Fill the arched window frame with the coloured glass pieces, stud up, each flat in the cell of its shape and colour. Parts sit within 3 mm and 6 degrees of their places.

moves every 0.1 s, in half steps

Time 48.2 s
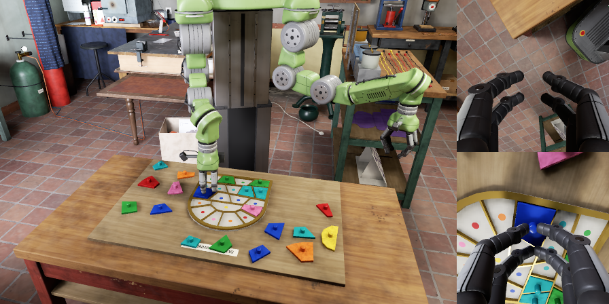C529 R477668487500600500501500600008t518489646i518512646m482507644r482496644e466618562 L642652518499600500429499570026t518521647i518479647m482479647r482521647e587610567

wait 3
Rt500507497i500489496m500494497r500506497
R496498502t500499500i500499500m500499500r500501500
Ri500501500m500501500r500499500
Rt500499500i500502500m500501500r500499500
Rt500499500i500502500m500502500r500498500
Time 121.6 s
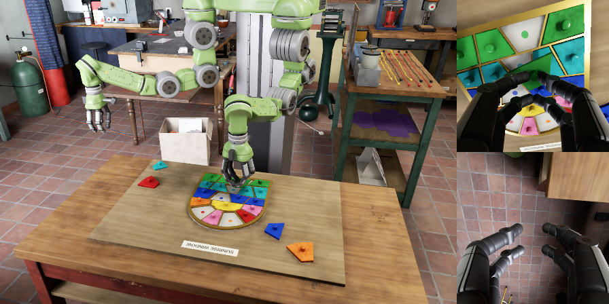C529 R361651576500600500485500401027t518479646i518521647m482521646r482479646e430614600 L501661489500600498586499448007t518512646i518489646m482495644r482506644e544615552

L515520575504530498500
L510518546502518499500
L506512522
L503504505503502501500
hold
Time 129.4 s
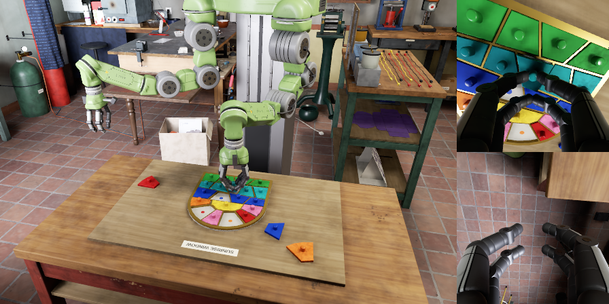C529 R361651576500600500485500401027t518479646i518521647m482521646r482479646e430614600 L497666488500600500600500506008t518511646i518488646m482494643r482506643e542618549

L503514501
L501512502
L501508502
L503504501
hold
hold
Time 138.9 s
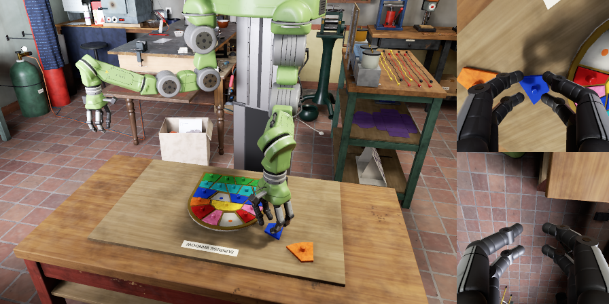C529 R361651575500600500485500401027t518479646i518521647m482521646r482479646e430614600 L523663438500600501435499576026t518521647i518479647m482480647r482521646e540603512

L594502447497476499500
L586508453497478499500
L563512466499484498500
L537514480500490500500
L516508492
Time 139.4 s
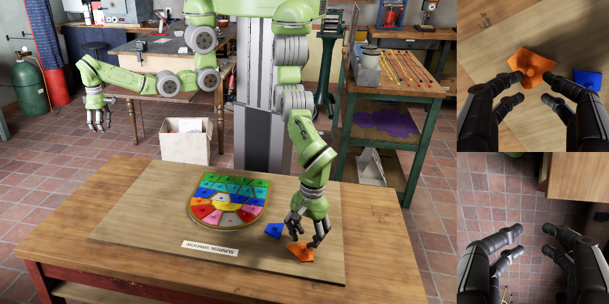C529 R362651575500600500485500401027t518479646i518521647m482521646r482479646e430614600 L545665425500600501421499561026t518521647i518479647m482480647r482521646e547601501

L504502498
L499498503497500499500
hold
hold
hold
hold
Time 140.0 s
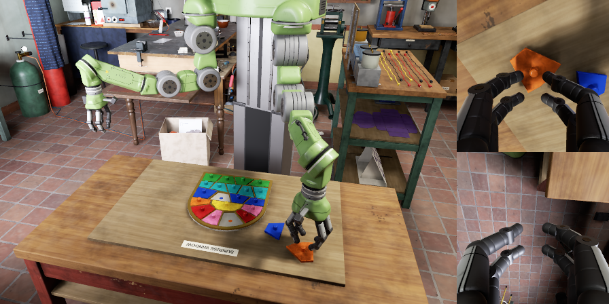C529 R362651575500600500485500401027t518479646i518521647m482521646r482479646e430614600 L546666424500600500420500560026t518521647i518479647m482480647r482521646e547601502

hold
L499500503
hold
L499498503
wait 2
L501508502t500495500i500505500m500505500r500495500
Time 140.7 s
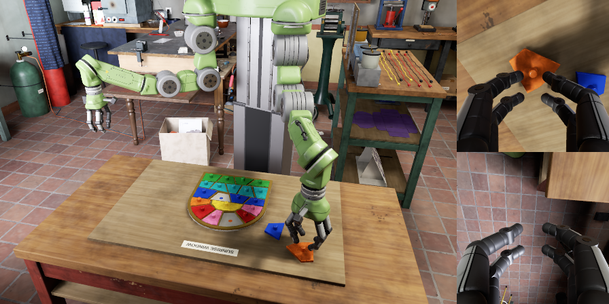C529 R362651575500600500485500401027t518479646i518521647m482521646r482479646e430614600 L545666424500600500420500561026t518521647i518479647m482480647r482521646e547601502

L501516502e499514498
L501514502t500495500i500505500m500505500r500495500
L501508502t500495500i500506500m500505500r500495500
L501504502t500495500i500505500m500505500r500495500
Lt500495500i500506500m500505500r500495500
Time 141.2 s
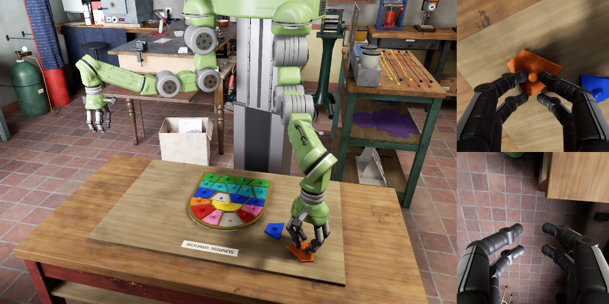C529 R362651575500600500485500401027t518479646i518521647m482521646r482479646e430614600 L545669424500600500420500560011t518513647i518486647m482487647r482514647e547604502

Lt500498499i500504498m500503499r500497499
Lt500493497i500512495m500509496r500491496
Lt500488494i500519491m500515492r500485492
L501496502t500487493i500520490m500515492r500485492
L501484502t500486494i500520491m500513494r500487494
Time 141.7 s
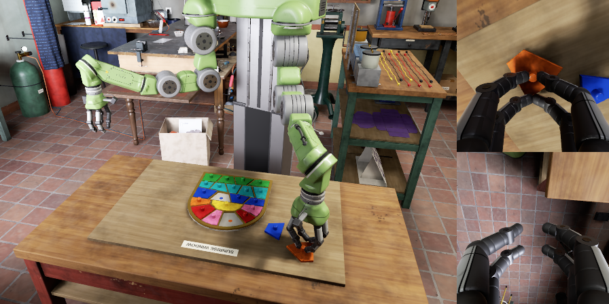C529 R362651575500600500485500401027t518479646i518521647m482521646r482479646e430614600 L545669424500600500420500561008t518511646i518488646m482495643r482506643e547604502

L499470503500502500500
L495462504500510500500
L491464509500522500500
L482474513500544500500
L472484515500564500500
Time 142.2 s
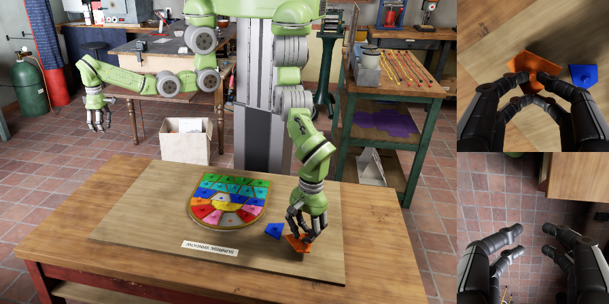C529 R362651575500600500485500401027t518479646i518521647m482521646r482479646e430614600 L543662426500600500433500574007t518511646i518488646m482495644r482506644e546601503

L466492518500574500500
L464496517500578500500
L461498516500580500500
L460498519500582500500
L457498518501582502500
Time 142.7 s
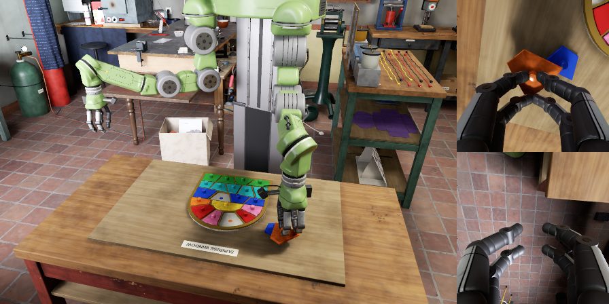C529 R362651575500600500485500401027t518479646i518521647m482521646r482479646e430614600 L533661430500600499501501600007t518511646i518488646m482495644r482506644e542605507

L456500519503580501500
L455498517500580500500
L453500518500580500500
L449498519500582500500
L450498521500582500500
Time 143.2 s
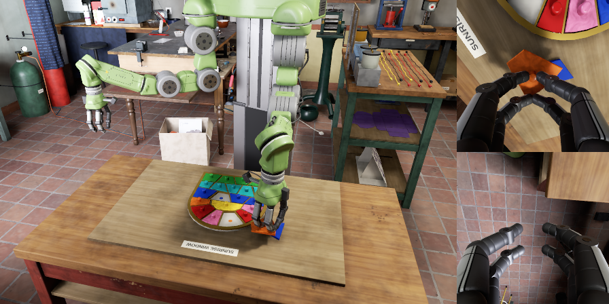C529 R362651575500600500485500401027t518479646i518521647m482521646r482479646e430614600 L520661435500600500570500571007t518511646i518488646m482495644r482506644e537608510

L448498522500580500500
L447498523501580502500
L446498525503580501500
L447500527502580499500
L447498527500580500500
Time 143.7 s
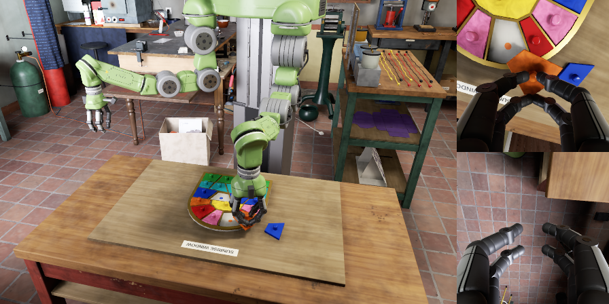C529 R362651575500600500485500401027t518479646i518521647m482521646r482479646e430614600 L505661441500600500600500503007t518511646i518488646m482495644r482506644e531611512

L448500531501580502500
L449506533501578502500
L454512530500572500500
L468514522500552500500
L482516513501530502500
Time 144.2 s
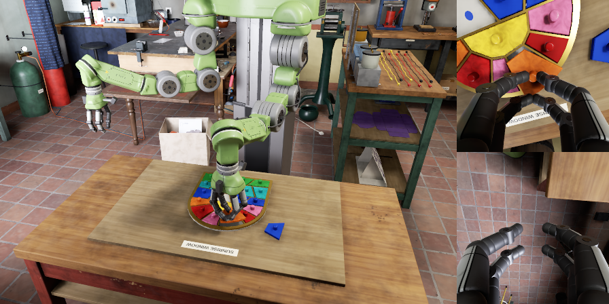C529 R361651576500600500485500401027t518479646i518521647m482521646r482479646e430614600 L492663448501600500581500441007t518511646i518488646m482495644r482506644e526615516

L493508508501514502500
L500502504
hold
hold
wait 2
L504498500
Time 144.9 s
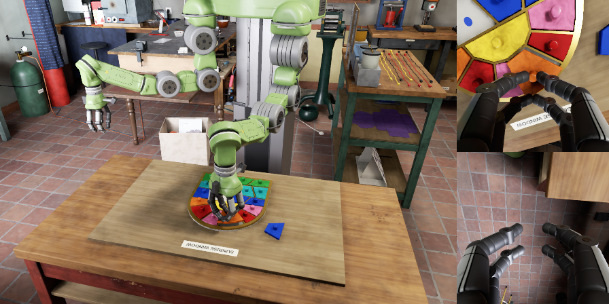C529 R361651575500600500485500401027t518479646i518521647m482521646r482479646e430614600 L491664449500600501577500436007t518511646i518488646m482495644r482506644e526616516

hold
hold
hold
L503502501
L504508503498498501500
L504512503
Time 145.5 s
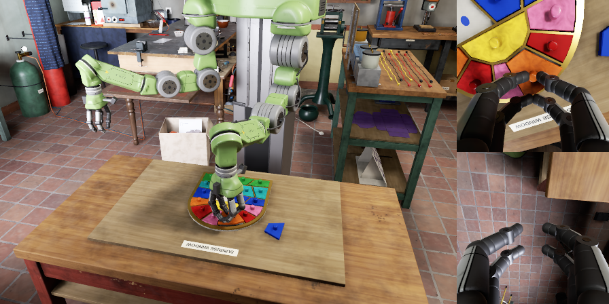C529 R361651575500600500485500401027t518479646i518521647m482521646r482479646e430614600 L491665449500600500577500436007t518511646i518488646m482495644r482506644e527617517

L503512501
L502510499
L503508501
hold
L501500502
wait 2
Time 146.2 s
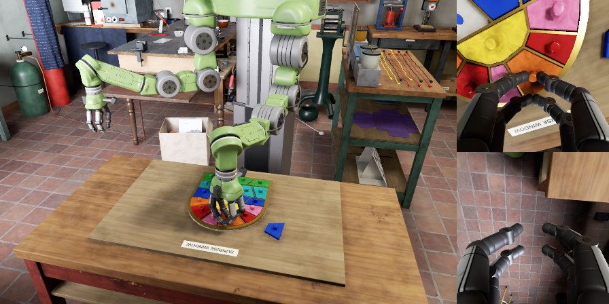C529 R361651576500600500485500401027t518479646i518521647m482521646r482479646e430614600 L491668449500600500577500437007t518511646i518488646m482495644r482506644e527618517

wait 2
Lt500493497i500511496m500507497r500494497
L503498501t500501500i500501500m500501500r500499500
Li500499500m500499500r500501500
Lt500501500i500498500m500498500r500501500
Lt500501500i500498500m500498500r500502500
L503496501t500502500i500498500m500498500r500503500
L501484502t500507500i500493500m500490501r500509501
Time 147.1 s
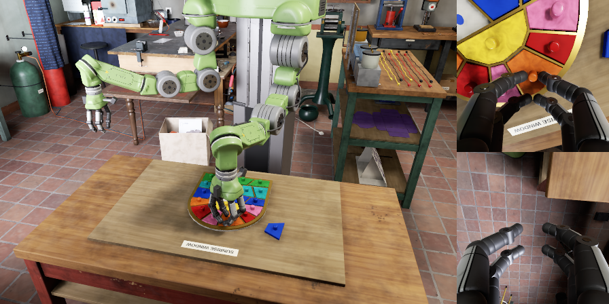C529 R361651575500600500485500401027t518479646i518521647m482521646r482479646e430614600 L491668449500600500577500437014t518515647i518484647m482491645r482509644e527618517

L504474500i500494500m500489502r500510502
L518474496500496500500m500490502r500509502
L538480491500492500500t500502500r500506501
L572490479502488499500
L603496470502482499500
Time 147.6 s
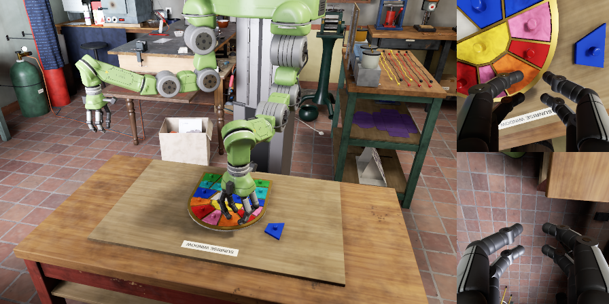C529 R361651576500600500485500401027t518479646i518521647m482521646r482479646e430614600 L503663445500600500582500442026t518521647i518479647m482480647r482520646e530616516

L616504465500480500500m500499500
L613508467500480500500
L586512475499486498500
L551514487499492498500
L522510496499496498500
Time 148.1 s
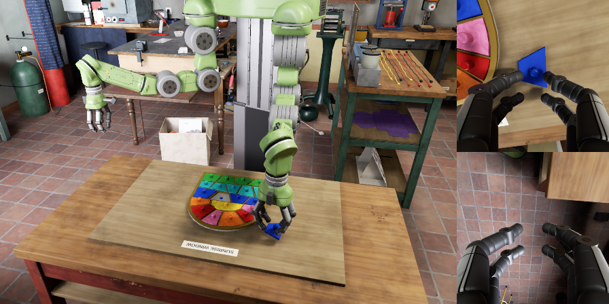C529 R362651575500600500485500401027t518479646i518521647m482521646r482479646e430614600 L525666438500600501589501454026t518521647i518479647m482479647r482521646e539617513

hold
hold
hold
hold
hold
L501508502t500495500i500506500m500505500r500496501
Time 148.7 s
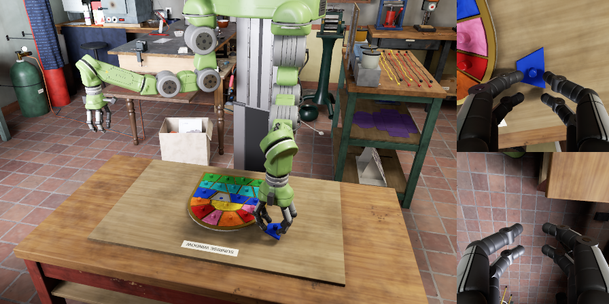C529 R362651575500600500485500401027t518479646i518521647m482521646r482479646e430614600 L525666438500600500589500454026t518521647i518479647m482479647r482521646e539617513

L499518503
L499516503t500495500i500506500m500505500r500495500
L501510502t500495500i500506500m500505500r500494500
Lt500495500i500506500m500505500r500494500
Lt500495500m500505500r500494500
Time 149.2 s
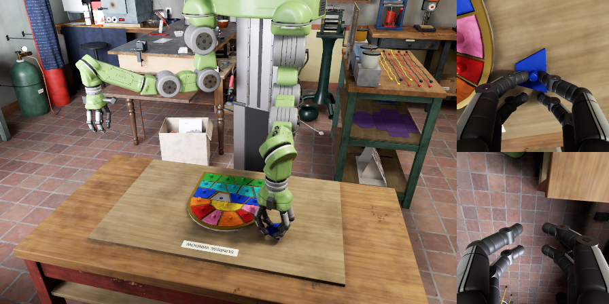C529 R361651575500600500485500401027t518479646i518521647m482521646r482479646e430614600 L525669438500600500589500454011t518513647i518487647m482487647r482514647e539619513

L501500502t500497498i500506497m500504498r500496498
Lt500492496i500513494m500510495r500490495
Lt500487494i500520490m500516492r500484492
L503496501t500486494m500514493r500486493
L503484501t500486494i500520491m500513494r500487494
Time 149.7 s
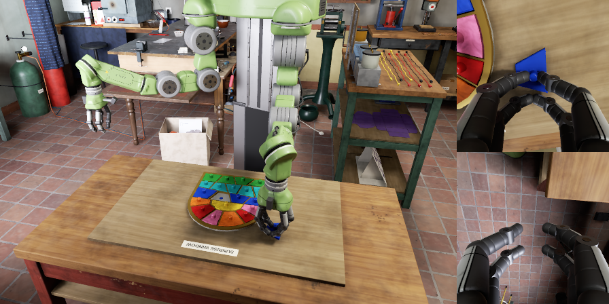C529 R362651575500600500485500401027t518479646i518521647m482521646r482479646e430614600 L525669438500600500589500454008t518512646i518488646m482494643r482506644e539619513

L499472503
L492464511500508500500
L480464523500520500500
L460472541500540500500
L439482559500556500500
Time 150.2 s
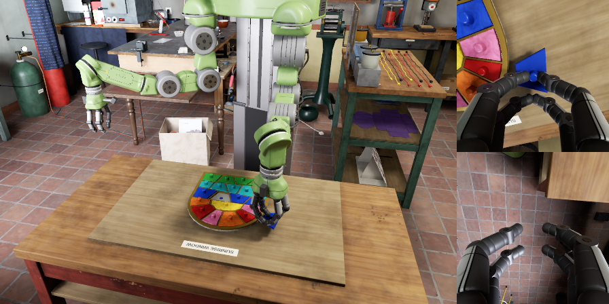C529 R362651575500600500485500401027t518479646i518521647m482521646r482479646e430614600 L520662443500600500580500440007t518512646i518489647m482494644r482506644e538616517

L430492568500566500500e481516544
L427496574502570499500e481518544
L427500576503572501500e485510543
L427500576503572501500e486504542
L430500577503572501500
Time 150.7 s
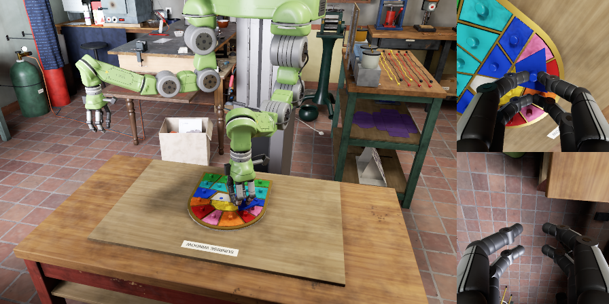C529 R361651575500600500485500401027t518479646i518521647m482521646r482479646e430614600 L500661463500600500528499404007t518512646i518489647m482494644r482506644e533619529

L433500578501572502500
L435506574501570502500
L442514569502564499500e490510527
L459518550502546499500e494506520
L476516529501528502500
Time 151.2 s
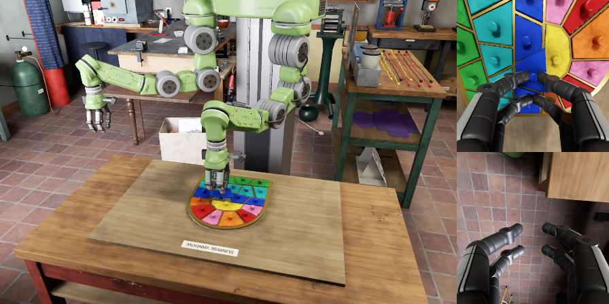C529 R361651576500600500485500401027t518479646i518521647m482521646r482479646e430614600 L484663481501600499469500405007t518512646i518489647m482494644r482506644e531622538

L491510513
hold
hold
L504498500500500500500
L503500501
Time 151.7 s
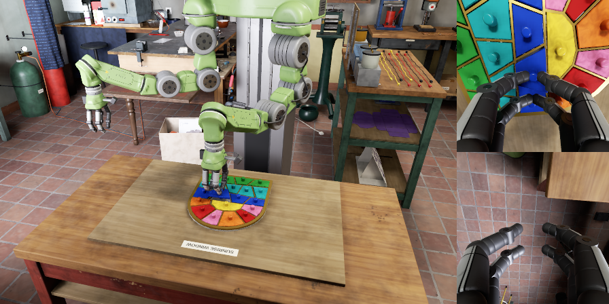C529 R361651575500600500485500401027t518479646i518521647m482521646r482479646e430614600 L482664483500600500464500407007t518512646i518489647m482494644r482506644e531623539

L504504503500502500500
L504506503500504500500
L505512502
L503514501
L503512501
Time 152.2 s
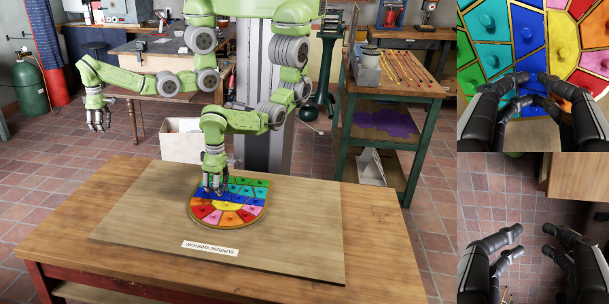C529 R361651576500600500485500401027t518479646i518521647m482521646r482479646e430614600 L483667483500600500462500407007t518512646i518489647m482494644r482506644e532625539

L503508501
L503504501
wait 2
Lt500493497i500511496m500506497r500494497
Lt500499500i500501500m500501500r500499500
L503498501t500501500i500499500m500499500r500501500
Lt500502500i500499500m500499500r500501500
Li500498500m500498500r500502500
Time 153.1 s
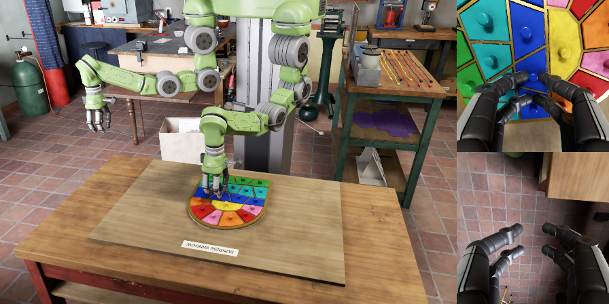C529 R361651576500600500485500401027t518479646i518521647m482521646r482479646e430614600 L483668483500600500462500407012t518514647i518486647m482493644r482507645e532626539

L503496501t500502500i500498500m500497500r500503500
L503484501t500508500i500490499m500490501r500511501
L504472498t500511500i500488500m500485502r500516502
L513466494500496500500i500490500m500486502
L527466487500492500500i500495500r500509501
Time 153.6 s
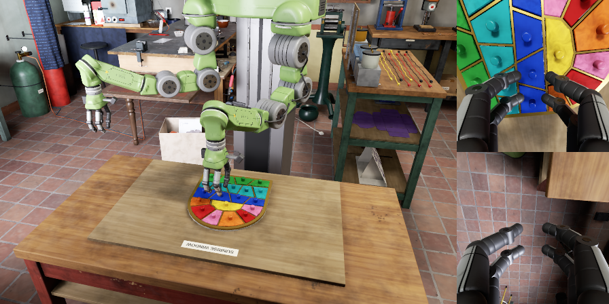C529 R361651576500600500485500401027t518479646i518521647m482521646r482479646e430614600 L484662482500600500464500407034t518525647i518475647m482478646r482523646e532623539

L552478474501484502500m500495501
L574490461500476500500
L586496453500472500500
L593496450500470500500r500501500
L593486450500470500500
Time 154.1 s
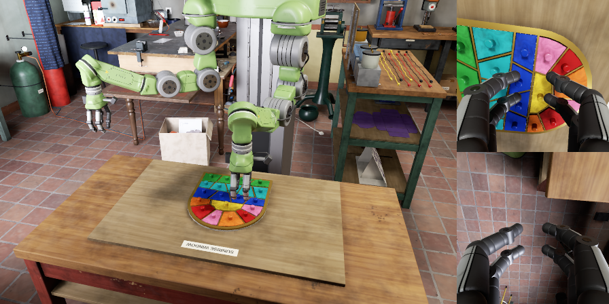C529 R361651575500600500485500401027t518479646i518521647m482521646r482479646e430614600 L505660470499600500487500401036t518526647i518474647m482475647r482526646e537620537

L593476450499470498500
L593468450499470498500
L593466450499470498500
L591468453499470498500
L583472456499472498500
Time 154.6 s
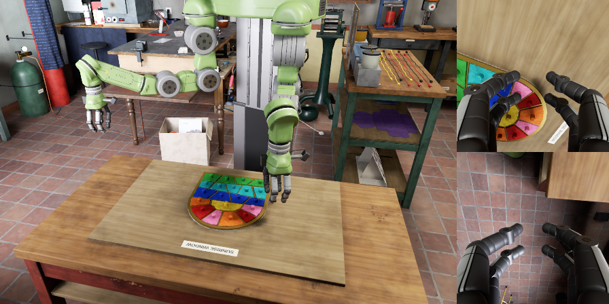C529 R361651576500600500485500401027t518479646i518521647m482521646r482479646e430614600 L528652458500600501513501401036t518526647i518474647m482475647r482526646e542614529

L563478468499480498500
L538486482499490498500
L516492492497496499500
hold
hold
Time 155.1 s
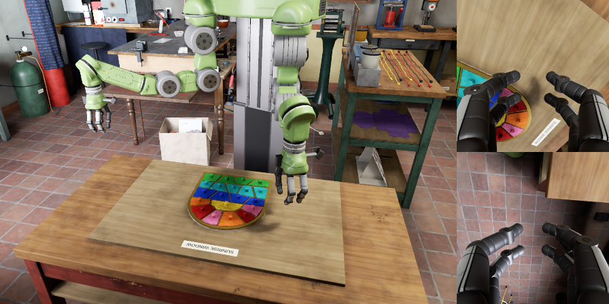C529 R362651575500600500485500401027t518479646i518521647m482521646r482479646e430614600 L537649452500600500523500403036t518526647i518474647m482475647r482526646e545611525

L499500503500500500500
L501500502
hold
hold
hold
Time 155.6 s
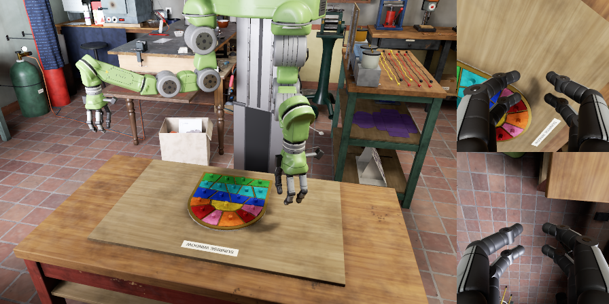C529 R362651575500600500485500401027t518479646i518521647m482521646r482479646e430614600 L537649452500600500523500403036t518526647i518474647m482475647r482526646e544611525

hold
hold
hold
hold
hold
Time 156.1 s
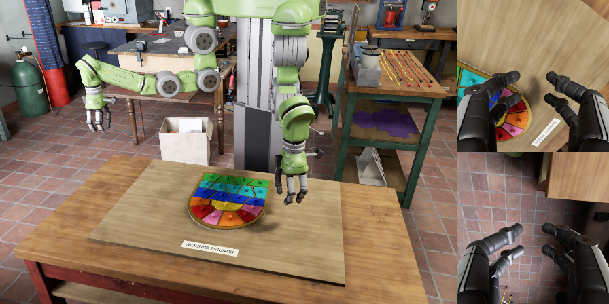C529 R362651575500600500485500401027t518479646i518521647m482521646r482479646e430614600 L537649452500600500523500403036t518526647i518474647m482475647r482526646e544611525

done
